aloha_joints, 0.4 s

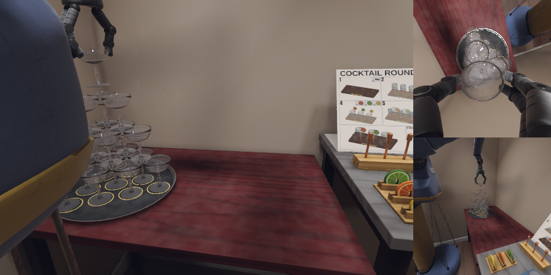R joints 119 4 -108 100 -69 25 29, 667 173 460, 0 -1 -100, -92 39 0, 80, tips 0 -54 176, 15 49 178, -15 49 178. Torso joints 804. Camera -13 -315 446, 92 20 -34, 21 -98 -3
[2.078, 0.062, -1.885, 1.751, -1.211, 0.444, 0.513, 0.53, 0.000, -0.054, 0.176, 0.015, 0.049, 0.178, -0.015, 0.049, 0.178, 0.804]

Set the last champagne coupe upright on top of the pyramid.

[2.077, 0.063, -1.885, 1.752, -1.211, 0.442, 0.514, 0.43, 0.000, -0.043, 0.176, 0.015, 0.041, 0.177, -0.015, 0.040, 0.177, 0.804]
